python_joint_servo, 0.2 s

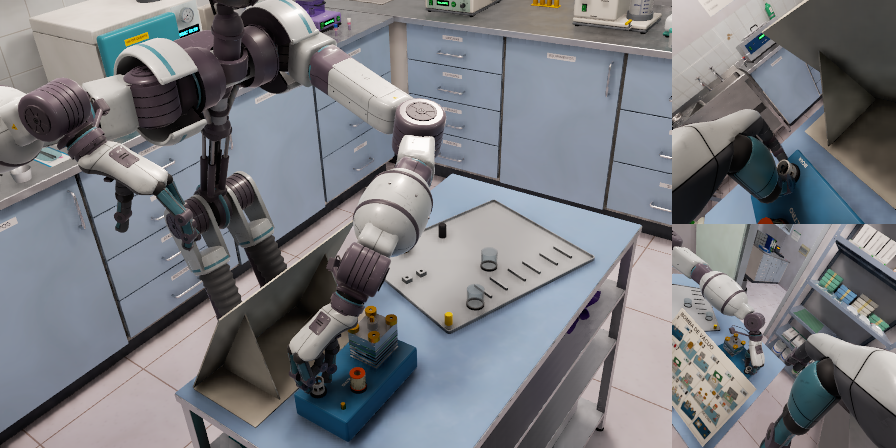R joints 106 106 -65 125 104 -71 1, 447 -499 465, -1 1 -100, 94 35 0, 119, tips 21 -14 152, 30 130 154, 6 130 155. L joints 94 -1 -96 69 101 -48 -40, 633 -344 96, 0 -1 -100, 19 98 -1, 10, tips 22 -37 153, 23 -80 155, 8 -56 78. Torso joints 513. Base. Camera 1390 -997 1075, -60 60 -53, 74 67 -8
right.servo_j([1.851, 1.848, -1.138, 2.180, 1.812, -1.243, 0.019])
right.gripper.move(0.119)
right.move_thumb(0.021, -0.014, 0.152)
right.move_index(0.030, 0.130, 0.154)
right.move_middle(0.006, 0.130, 0.155)
left.servo_j([1.638, -0.012, -1.667, 1.212, 1.765, -0.842, -0.691])
left.gripper.move(0.010)
left.move_thumb(0.022, -0.037, 0.153)
left.move_index(0.023, -0.080, 0.155)
left.move_middle(0.008, -0.056, 0.078)
torso.move(0.513)
base.move(0.000, 0.000, 0.000)

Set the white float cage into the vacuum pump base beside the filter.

left.servo_j([1.637, -0.012, -1.667, 1.211, 1.765, -0.842, -0.692])
left.gripper.move(0.012)
left.move_thumb(0.022, -0.036, 0.153)
left.move_index(0.023, -0.081, 0.155)
